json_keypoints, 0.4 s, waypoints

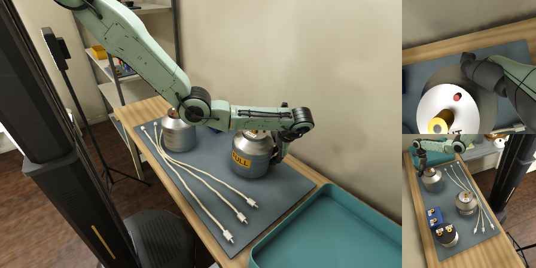R 576 -184 134, -41 68 -61, 65 -25 -72, 31, tips 68 106 85, 30 149 137, 5 163 139, -17 149 136. Base. Camera 36 -621 712, 39 69 -61, 86 -51 -2
{"arm": {"points": [625.2, -265.5, 206.8, 559.3, -177.8, 151.9, 592.2, -190.4, 115.6], "thumb": [67.6, 106.2, 84.8], "index": [30.0, 149.3, 137.1], "middle": [5.3, 162.5, 139.1], "ring": [-17.2, 149.1, 136.4]}, "base": [0.0, 0.0, 0.000]}

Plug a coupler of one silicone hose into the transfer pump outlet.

{"arm": {"points": [588.0, -232.2, 200.6, 523.2, -144.4, 146.5, 549.7, -153.8, 115.6], "thumb": [68.0, 106.3, 85.0], "index": [29.8, 143.5, 140.8], "middle": [5.4, 160.3, 140.5], "ring": [-17.2, 137.0, 142.7]}, "base": [0.1, 0.0, 0.000]}
